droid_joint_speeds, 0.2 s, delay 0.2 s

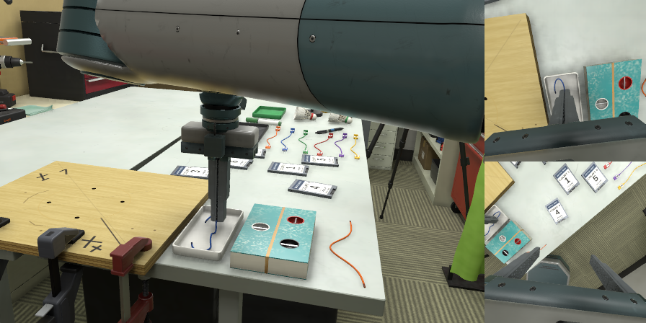R joints 101 27 -87 87 -81 98 -119, 657 -130 228, 0 0 -100, 0 -100 0, 128. L joints 92 30 -106 79 95 -76 7, 705 209 28, 0 0 -100, -65 -76 0, 1. Torso joints 586. Camera 39 532 377, 83 -46 -32, -47 -88 4

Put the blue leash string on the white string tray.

[0.00, 0.00, 0.00, 0.00, 0.00, 0.00, 0.00, 0.00, 0.00, 0.02, 0.00, 0.03, -0.02, 0.03, 0.02, 1.00, 0.000]
